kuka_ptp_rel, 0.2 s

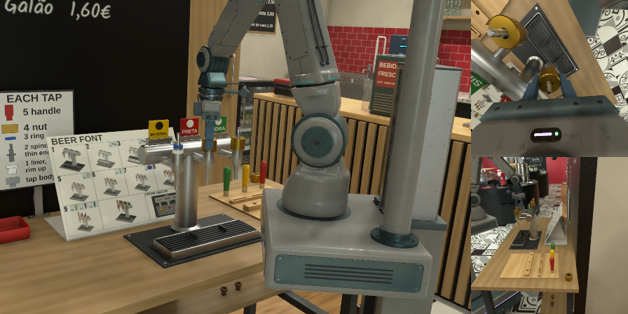R joints 15 12 -33 128 10 43 118, 319 -260 290, 1 0 -100, -12 99 0, 40. Torso joints 568. Base. Camera 227 1036 581, 1 -97 -24, -100 -3 6

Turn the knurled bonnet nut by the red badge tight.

PTP_REL {A1 -4.21, A2 0.49, A3 -4.70, A4 0.18, A5 1.40, A6 0.03, A7 24.63}
GRIP(26.5)
